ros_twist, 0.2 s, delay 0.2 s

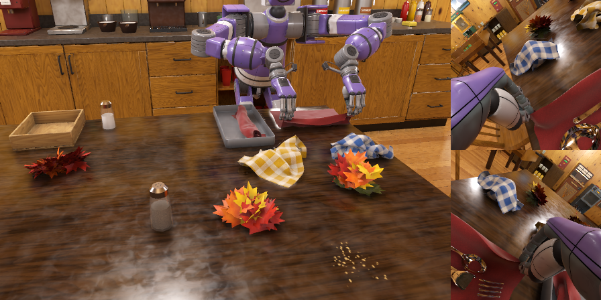R 616 -102 809, 11 1 -99, 99 5 11, 0, tips 15 44 122, 20 58 125, 5 56 124, -12 53 122. L 623 137 810, 11 -1 -99, -99 5 -11, 0, tips 11 -48 121, 20 -53 125, 4 -55 125, -13 -51 122. Base. Camera 1755 -535 1258, -88 16 -44, 18 98 0

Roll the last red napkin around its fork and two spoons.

right_twist: {linear: {x: -0.024, y: 0.003, z: 0.003}, angular: {x: 0.01, y: -0.15, z: 0.00}}
right_gripper: {position: 0.000}
right_thumb: {thumb_x: 0.000, thumb_y: 0.000, thumb_z: 0.000}
right_index: {index_x: 0.000, index_y: 0.000, index_z: 0.000}
right_middle: {middle_x: 0.000, middle_y: 0.000, middle_z: 0.000}
right_ring: {ring_x: 0.000, ring_y: 0.000, ring_z: 0.000}
left_twist: {linear: {x: -0.034, y: 0.004, z: 0.002}, angular: {x: 0.00, y: -0.14, z: 0.00}}
left_gripper: {position: 0.000}
left_thumb: {thumb_x: 0.000, thumb_y: 0.000, thumb_z: 0.000}
left_index: {index_x: 0.000, index_y: 0.000, index_z: 0.000}
left_middle: {middle_x: 0.000, middle_y: 0.000, middle_z: 0.000}
left_ring: {ring_x: 0.000, ring_y: 0.000, ring_z: 0.000}
cmd_vel: {linear: {x: 0.000, y: 0.000}, angular: {z: 0.00}}
